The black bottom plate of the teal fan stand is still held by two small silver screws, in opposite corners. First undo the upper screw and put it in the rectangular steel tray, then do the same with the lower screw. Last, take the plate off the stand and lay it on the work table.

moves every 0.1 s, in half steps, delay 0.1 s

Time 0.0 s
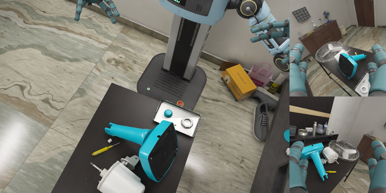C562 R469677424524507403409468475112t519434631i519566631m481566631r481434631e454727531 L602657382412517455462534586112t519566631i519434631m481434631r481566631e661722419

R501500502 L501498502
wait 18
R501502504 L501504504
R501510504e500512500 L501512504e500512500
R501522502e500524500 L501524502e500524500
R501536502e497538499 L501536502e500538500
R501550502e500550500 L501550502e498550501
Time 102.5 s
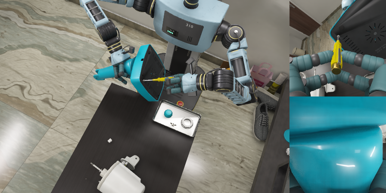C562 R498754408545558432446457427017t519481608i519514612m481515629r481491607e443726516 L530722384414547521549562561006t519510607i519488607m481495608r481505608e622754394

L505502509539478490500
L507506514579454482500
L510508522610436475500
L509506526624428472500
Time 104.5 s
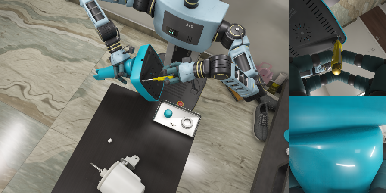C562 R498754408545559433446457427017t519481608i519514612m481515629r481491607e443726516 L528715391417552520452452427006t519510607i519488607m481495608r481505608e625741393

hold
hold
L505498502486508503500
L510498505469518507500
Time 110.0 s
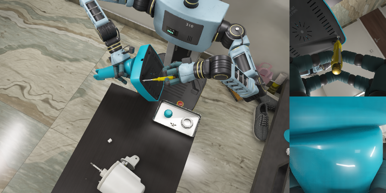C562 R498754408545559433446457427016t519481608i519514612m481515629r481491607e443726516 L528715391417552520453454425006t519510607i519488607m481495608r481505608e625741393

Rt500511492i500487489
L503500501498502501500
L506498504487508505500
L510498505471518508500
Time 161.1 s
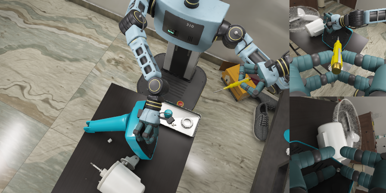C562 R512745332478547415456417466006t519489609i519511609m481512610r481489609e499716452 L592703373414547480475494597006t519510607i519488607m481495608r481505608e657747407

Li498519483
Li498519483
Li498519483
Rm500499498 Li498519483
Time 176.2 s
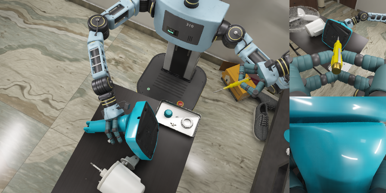C562 R491770350538553424453441435072t519462623i519550632m481550632r481449632e461741468 L592703373414547480475495597006t519510607i519488607m481495608r481505608e658747407

Ri500507498r500494498 Li497519483
Ri500503499m500503499 Li497519483
Rm500500499r500500499 Li497519483
Ri500498500m500498500r500504501 Li497519483
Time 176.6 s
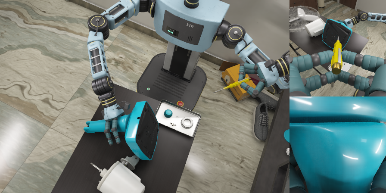C562 R491770350538553424453440435085t519458627i519560630m481560630r481441630e461741468 L592703373414547480475494597006t519510607i519488607m481495608r481505608e658747407

Ri500497500m500496500r500506501 Li497519483
Ri500496500m500496501 Li497519483
Ri500496501m500495501 Li497519483
Ri500496501m500495501 Li497519483
Rm500496501 Li497519483
Rm500497501 Li497519483
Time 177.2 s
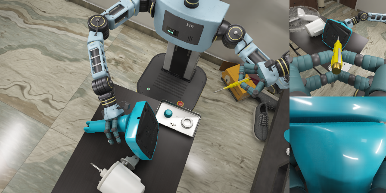C562 R491770350538553424453440435080t519458627i519555631m481555631r481446631e461741468 L592703373414547480475495597006t519510607i519488607m481495608r481505608e658747407

Ri500498501 Li497519483
Rm500498501r500501501 Li497519483
Li497519483
Ri500499500 Li497519483
Rr500501500 Li497519483
Rm500501500 Li497519483
Li497519483
Ri500501500 Li497519483
Li497519483
Rm500500499 Li497519483
Li497519483
Ri500501499m500500499r500499499 Li497519483
Li497519483
Rm500501500r500499500 Li497519483
Li497519483
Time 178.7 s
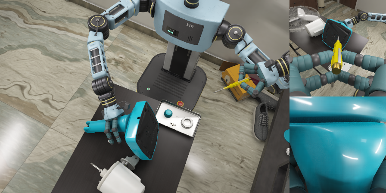C562 R491770350538553424453440435079t519458627i519554631m481554631r481446631e461741468 L592703373414547480475495597006t519510607i519488607m481495608r481505608e658747407

Li497519483
Li497519483
Li497519483
Ri500500501m500499501 Li497519483
Li497519483
Li497519483
Li497519483
Ri500499500 Li497519483
Li497519483
Rr500501500 Li497519483
Li497519483
Rm500499500 Li497519483
Li497519483
Li497519483
Li497519483
Li497519483
Li497519483
Rm500500499 Li497519483
R501498504 Li497519483
R497494510 Li497519483
R495490515 Li497519483
Rm500501500 Li497519483
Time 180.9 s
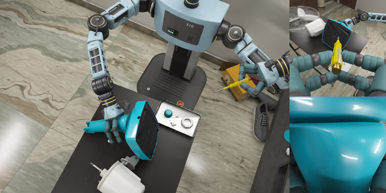C562 R491770350538553424453441435078t519458627i519553631m481553631r481447631e460741468 L592703373414547480475494597006t519510607i519488607m481495608r481505608e658747407

R495492510i500498500m500500501 Li497519483
Ri500495500m500497501r500502500e501494502 Li497519483
R499498504i500493500m500494500r500504500 Li497519483
Ri500491497m500491500r500507500 Li497519483
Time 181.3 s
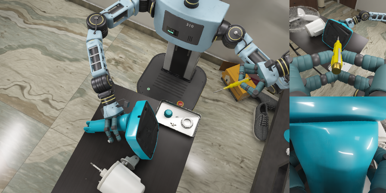C562 R490769352538553424453440435076t519458627i519550631m481552631r481448631e459740470 L592703373414547480475494597006t519510607i519488607m481495608r481505608e658747407

Ri500492495m500491495r500509497 Li497519483
Ri500495496r500508496 Li497519483
Rt500505493i500494491m500495493r500505496 Li497519483
Rt500506492i500495491m500494491r500506491 Li497519483
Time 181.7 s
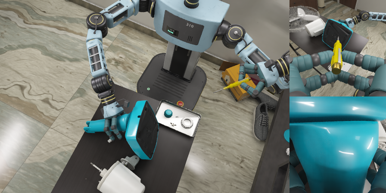C562 R490769352538553424453440435067t519458626i519542627m481542627r481457628e459740470 L592703373414547480475494597006t519510607i519488607m481495608r481505608e658747407

Rt500506492i500495492m500494492r500505491 Li497519483
Rt500506494i500494493m500494493r500505492 Li497519483
Rt500507494i500493494m500494494r500506493 Li497519483
Rt500506495i500493494m500493494r500507494 Li497519483
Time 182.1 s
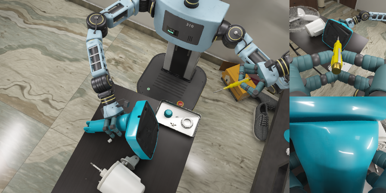C562 R490769352538553424453440435051t519467617i519534617m481535618r481463619e459740470 L592703373414547480475494597006t519510607i519488607m481495608r481505608e658747407

Rt500505496i500494495m500494495r500507494 Li497519483
Rt500503497i500496496m500495496r500506495 Li497519483
Rt500499500i500497497m500497497r500504496 Li497519483
Ri500497497m500498497r500503497 Li497519483
Rt500499501i500499500m500498498r500503498 Li497519483
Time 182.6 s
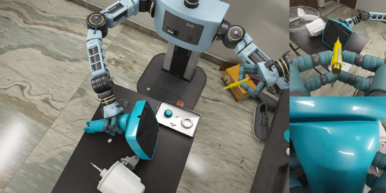C562 R490769352538553424453440435038t519472613i519526610m481527611r481473611e459740470 L592703373414547480475494597006t519510607i519488607m481495608r481505608e658747407

Rm500497498r500503498 Li497519483
Ri500501501m500497499r500503499 Li497519483
Rm500497499r500503499 Li497519483
Rm500497499r500504499 Li497519483
Rm500494499r500506499 Li497519483
Li497519483
Rm500495500r500499500 Li497519483
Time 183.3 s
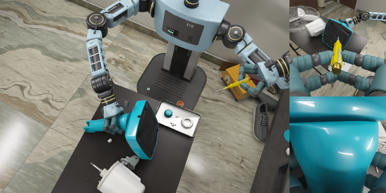C562 R490769352538553424453440435039t519471613i519527611m481522609r481478609e459740470 L592703373414547480475494597006t519510607i519488607m481495608r481505608e658747407

Rm500495500r500498500 Li497519483
Rt500505498i500492497m500494497r500507496 Li497519483
Rt500514493i500481490m500486489r500518488 Li497519483
Rt500518489i500476483m500481483r500523482 Li497519483
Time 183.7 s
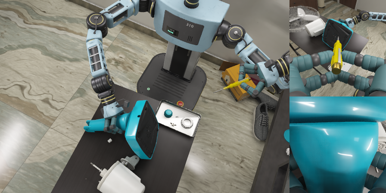C562 R490769352538553424453440435028t519476611i519521609m481514607r481484607e459740470 L592703373414547480475494597006t519510607i519488607m481495608r481505608e658747407

Rt500514492i500481487m500484486r500518486 Li497519483
Rm500485487r500514489 Li497519483
Ri500484487m500485486r500514488 Li497519483
Li497519483
Li497519483
Li497519483
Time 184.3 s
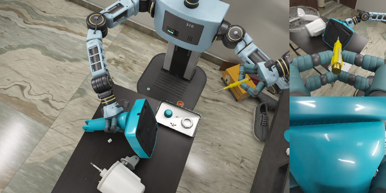C562 R490769352538553424453440435017t519482608i519516608m481509606r481489605e459740470 L592703373414547480475494597006t519510607i519488607m481495608r481505608e658747407

Li497519483
Li497519483
Li497519483
R499494504 Li497519483
Li497519483
Li497519483
Li497519483
Li497519483
Li497519483
Li497519483
Li497519483
R499490504 L493500509494508500500i497519483
R499484504 L484504514485518499500i497519483
R499476504 L473506520478528499500i497519483
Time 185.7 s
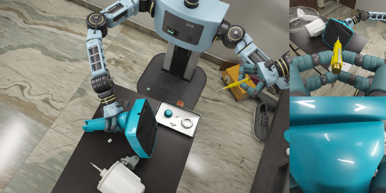C562 R490769352537553424453440435017t519482608i519516608m481509606r481489605e459739470 L591703373414547481477496597006t519510607i519488607m481495608r481505608e658747407

R501470504t500508496i500484486m500487484r500513489 L468508522475534501500i497519483
R499462504 L466508523473538501500i497519483
R499454504 L466508523471540502500i497519483
R497446510504498494500 L465508526470540500500i497519483
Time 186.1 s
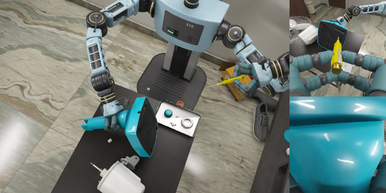C562 R490765352537553424453440435017t519482609i519515608m481509606r481490606e459738470 L586704376411545491495509599006t519510607i519488607m481495608r481505608e654749405

R493440517508498493500 L465508526470538500500i497519483
R489438529514496491500 L463510526470538500500i497519483
R484440540517494489500 L462510524470538500500i497519483
R479448548522492490500 L460512525470538500500i497519483
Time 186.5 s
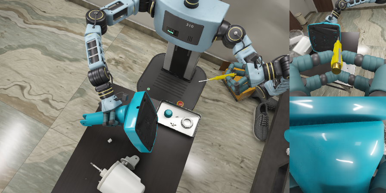C562 R489756354540555427453444432017t519482609i519515608m481509606r481490606e459734470 L581706380410544503515526595006t519510607i519488607m481495608r481505608e649751402

R478458551524492489500 L456516524470538500500i497519483e477506489
R477466553526492489500 L448522527471538502500i497519483e480504490
R477472555526490489500 L442526527469536503500i497519483e475510490
R477476553526490489500 L429538528469534503500i497519483e462524488
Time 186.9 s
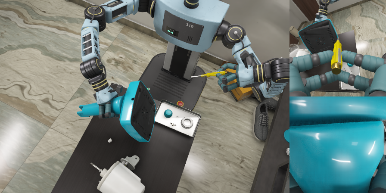C562 R486750362545562436453455424017t519482609i519515608m481509606r481490606e458731472 L573709384412545514534540585006t519510607i519488607m481495608r481505608e645752400

R477480553528490488500 L415550529469530503500i497519483
R477486553528492488500 L402562529472524504500i497519483
R478488552526492489500 L397570526474520505500i497519483
R479490548524492489500 L403568524477516506500i497519483
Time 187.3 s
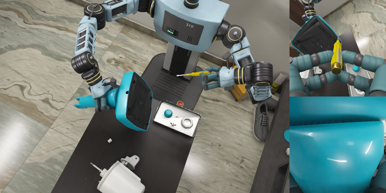C562 R482748370551568447455469416017t519482609i519515608m481509606r481490606e458729473 L560717388414547520546554571006t519510607i519488607m481495608r481505608e639757398

R482490545522492490500 L411562524481512505500i497519483e451546501
R484492538520494491500 L426552518484508504500i497519483
R487492534518494491500 L440542515486506503500i497519483
R491494527 L460528512491504503500i497519483
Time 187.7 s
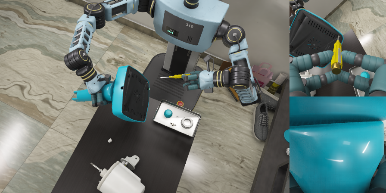C562 R479747376556571457457480412017t519482609i519515608m481509606r481490606e457728474 L546727391414547521549562561006t519510607i519488607m481495608r481504608e632764398

Li497519483
Rt500507496i500484484m500486483 L491506505i497519483
Li497519483
L501500502i497519483
